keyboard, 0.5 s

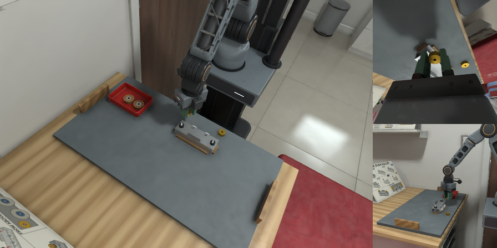R 80 636 560, 0 100 0, 84 0 54, 24. Camera 726, 9 78 62, 99 -12 0

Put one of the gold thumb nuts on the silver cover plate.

> a16 r1 s33 q55 x24
